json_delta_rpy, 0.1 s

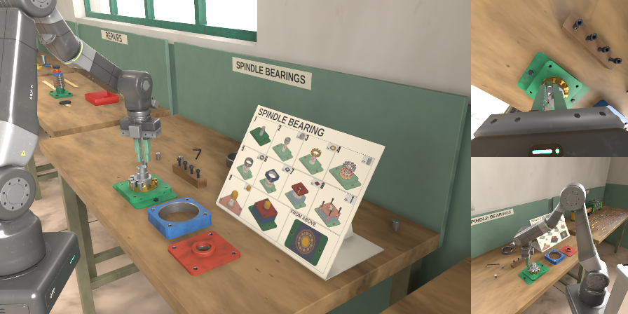R 309 358 94, 0 0 -100, 97 -24 0, 14. Base. Camera 587 -873 576, 0 93 -37, 100 -1 -2

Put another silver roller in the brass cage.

{"arm": {"position": {"x": 0.9, "y": -0.8, "z": -0.4}, "grip": 0.00}}
